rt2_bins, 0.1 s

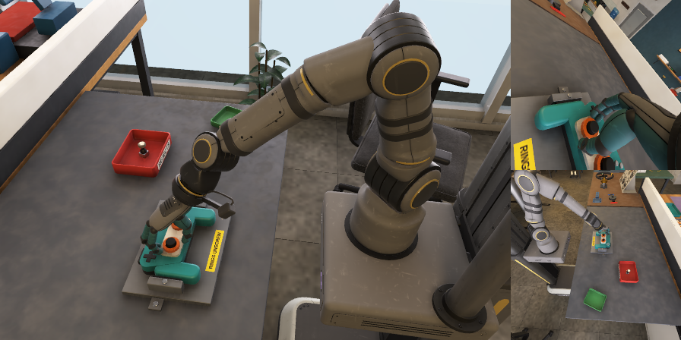R 472 114 940, 0 0 -100, 87 50 0, 38, tips 13 14 104, 20 65 105, 6 66 105. Base. Camera 263 524 1560, 8 -71 -70, -99 -13 1

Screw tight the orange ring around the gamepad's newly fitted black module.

0 128 127 128 128 129 171 135 128 128 128 128 128 128 128 128 128 128 128 128
